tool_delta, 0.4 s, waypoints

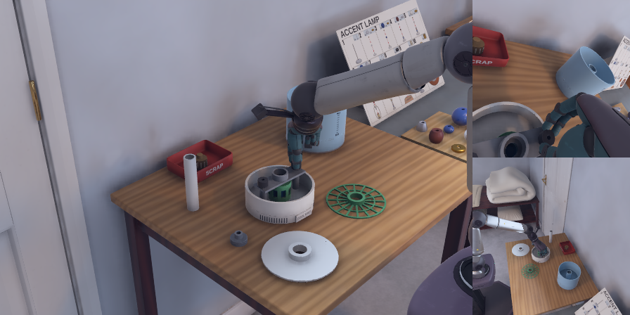R 120 768 1253, -1 100 -2, 3 2 100, 16, tips 15 32 124, 24 62 125, 6 63 124, -10 43 56, -22 41 51. Base. Camera 867, -1 52 86, 100 2 0

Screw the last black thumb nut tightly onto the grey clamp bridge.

R501502501498501624485t502518494i498491497m500491496r500500500l501499501 B500500500
